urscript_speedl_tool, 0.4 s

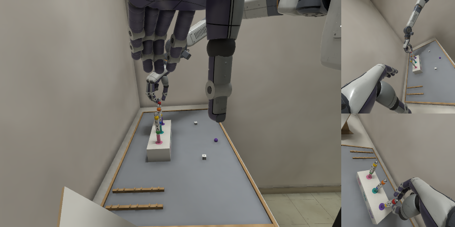R -62 220 687, 0 100 0, -86 0 -50, 20, tips 15 29 124, 24 64 125, 6 65 125, -10 40 66, -22 40 59. L 16 45 198, -11 97 23, 39 26 -88, 96, tips 15 12 123, 21 -106 124, 4 -106 125, -13 -107 122, -28 -104 102. Base. Camera 408, -3 39 92, 100 7 0

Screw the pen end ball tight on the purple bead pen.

speedl(in_tool([-0.002, 0.000, -0.002, 0.00, 0.01, -1.12]), a=5) # right
rq_move(202) # right
set_thumb([0.000, 0.000, 0.000]) # right
set_index([0.000, 0.000, 0.000]) # right
set_middle([0.000, 0.000, 0.000]) # right
set_ring([0.000, 0.000, 0.000]) # right
set_little([0.000, 0.000, 0.000]) # right
speedl(in_tool([0.000, 0.000, 0.000, 0.00, 0.00, 0.00]), a=5) # left
rq_move(0) # left
set_thumb([0.000, 0.000, 0.000]) # left
set_index([0.000, 0.000, 0.000]) # left
set_middle([0.000, 0.000, 0.000]) # left
set_ring([0.000, 0.000, 0.000]) # left
set_little([0.000, 0.000, 0.000]) # left
set_base([0.000, 0.000, 0.000])
